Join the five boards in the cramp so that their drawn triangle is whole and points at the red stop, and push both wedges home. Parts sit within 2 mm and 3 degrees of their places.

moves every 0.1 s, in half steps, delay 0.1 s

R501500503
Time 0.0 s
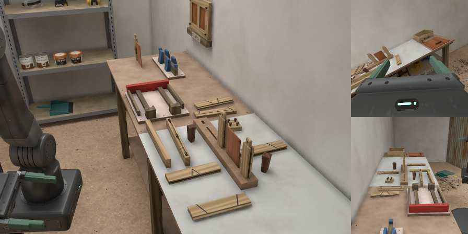C529 R423639405598518507502527404110e374557464

B503503503
B510510511
R504498505 B520520521
B529529530
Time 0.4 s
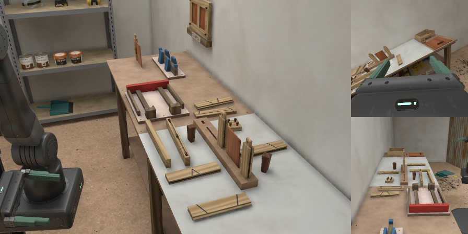C529 R427639409598518510504528404110e376557466

B535536538
B539541543
B541544545
B541543545
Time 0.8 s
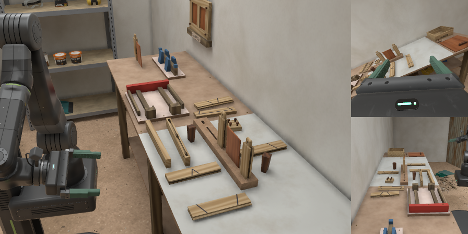C529 R452639436596518521516528405110e392557484

B538540542
B533534536
B526527528
B518518519
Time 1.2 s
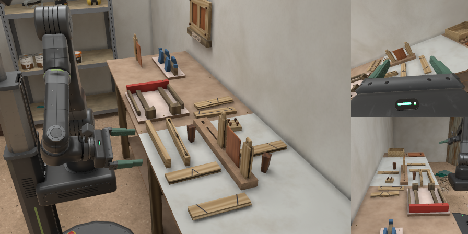C529 R473639465593518532527527408110e408557506

B508508509
hold
hold
hold
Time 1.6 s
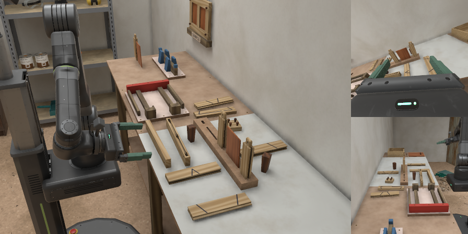C529 R476639471592518535529528408110e412557513

hold
R505506510490496501500
R508514517479490504500
R511522523467486503500
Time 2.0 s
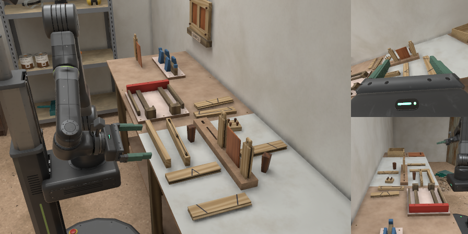C529 R476640472591521536531523408110e412557513

R515528528457480504500
R518532532452476506500
R520532533449472504500
R520532533450470502500
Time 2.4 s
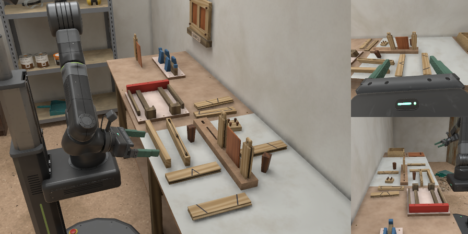C529 R480646478584536541546494411110e414557516

R518532532450468502500
R516532531451466500500
R516532531452464498500
R517532529452464498500
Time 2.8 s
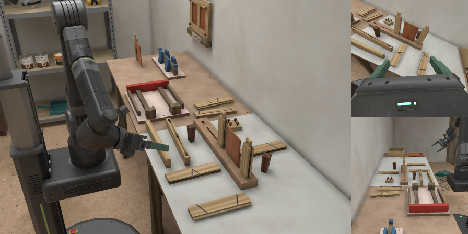C529 R484654484573552544565464434110e417556520

R517530529452464498496
R514528530454462498500
R515528528455462496490
R515528528456460494500
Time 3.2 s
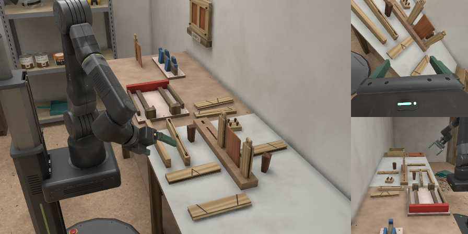C529 R487660490562566542578444472110e418556524

R515528528458458495484
R514528527458458495500
R514528527459458494494
R514526527459456494500
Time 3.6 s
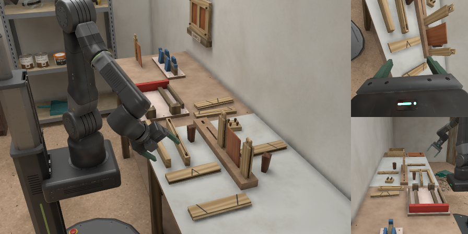C529 R491667496553576537577439516088e420555527

R515526526462456493494
R515526526462456493500
R513528524465454492494
R513526524465452492500
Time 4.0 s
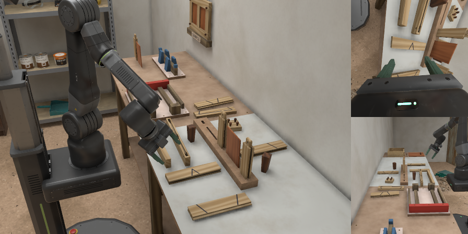C529 R494673501545584531561446558076e422555529

R514528523466452493496
R514528523468450492500
R514528520469450493500
R513528517471450494500
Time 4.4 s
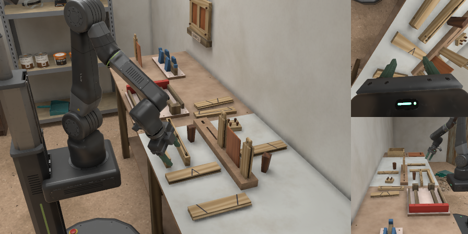C529 R497679506540588525530462587072e426556530

R513530517471450494500
R514530516470450491500
R514530516469450490500
R513532513471452489500
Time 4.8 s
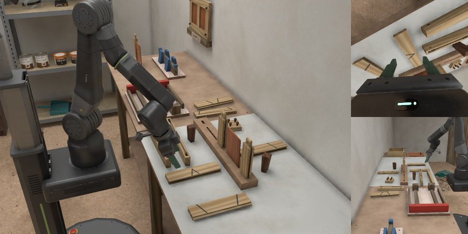C529 R501686510536591519492483598072e432557530

R513532513475458491500
R513534510483472494500
R512532507492486498500
R509524505
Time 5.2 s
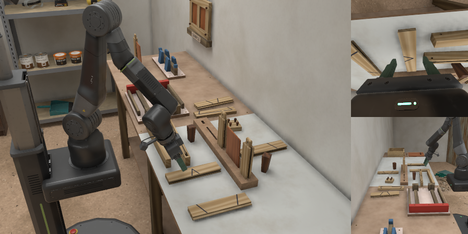C529 R504694512537592514465499594072e440559531

R505516503
hold
R499502502
hold
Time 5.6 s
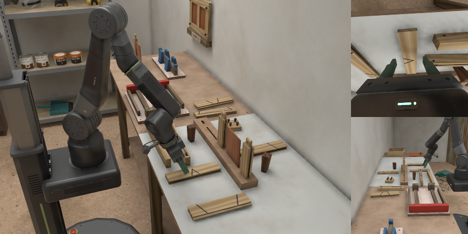C529 R505697512537592514464500593072e444561530

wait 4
R497498501
hold
hold
R499498502
hold
R502508501
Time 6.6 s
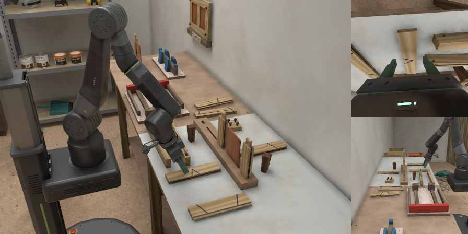C529 R505697513537592515464499593072e444561530

R505528503
R510538504498500499500
R511536505
R509528505
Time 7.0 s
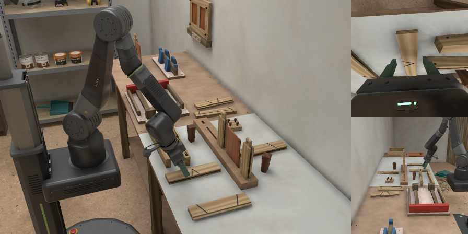C529 R506702513537592514464500593072e450564528

R507518504
R503510502
hold
R499500502
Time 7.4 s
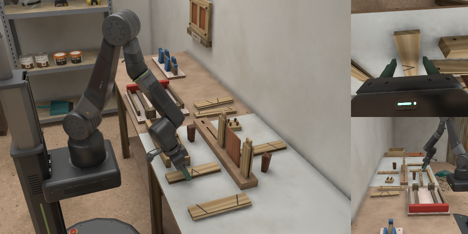C529 R508706514537592514464500593072e455566527

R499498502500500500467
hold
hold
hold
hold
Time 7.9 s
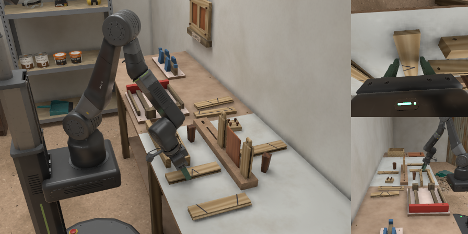C529 R508706514537592514464500593050e455566527

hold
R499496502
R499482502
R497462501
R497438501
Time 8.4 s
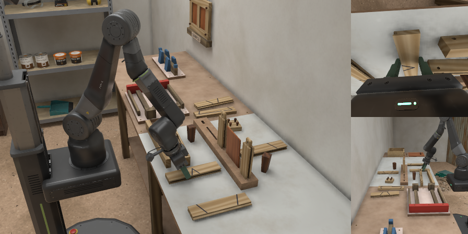C529 R508705514537592514464500593049e454566528

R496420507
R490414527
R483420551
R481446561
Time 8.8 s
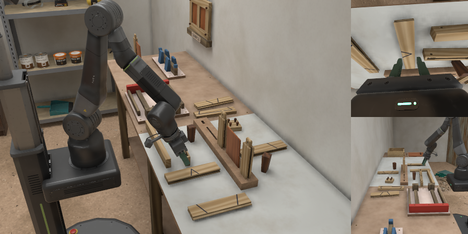C529 R507689516537592514464500593039e438559533

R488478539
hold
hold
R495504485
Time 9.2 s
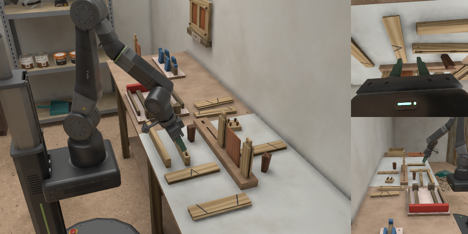C529 R504682524537592514464501593039e428556538

R491508469500500500505
R492522455
R498538450502498501524
R507550462
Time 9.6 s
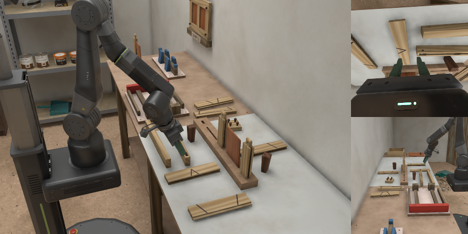C529 R503685518537592514464500593039e431557535

R513556480500500500533
R513546494
R511532502
R507520504
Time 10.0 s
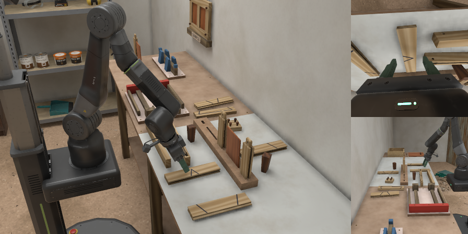C529 R506696513536592515464499593072e444561530

R503512502
hold
R499500502
hold
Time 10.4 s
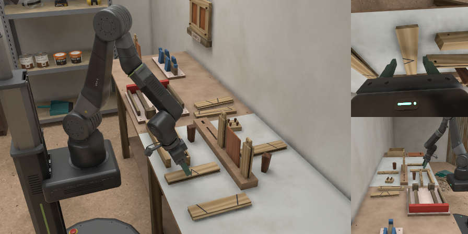C529 R507699513536592515464499593072e448563529

hold
R507516504
R515532507498502499500
R515536507
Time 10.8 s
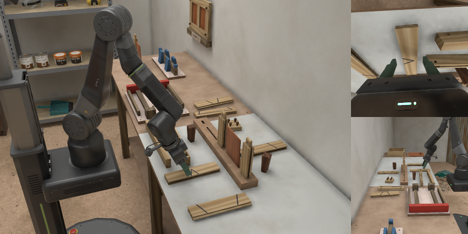C529 R507700513537592515464500593072e450563529

R510530506
R507522504
R505516503
hold
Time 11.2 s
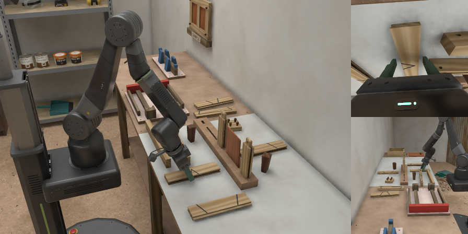C529 R510707514537592514465500593072e457567527

hold
R499498502
R499498502500500500467
hold
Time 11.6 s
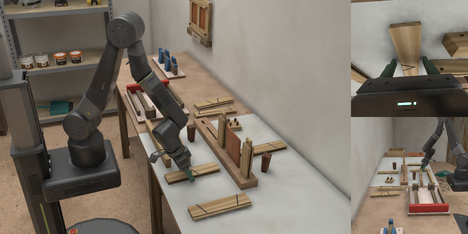C529 R511708515537592514465500594072e459568527

hold
hold
hold
hold
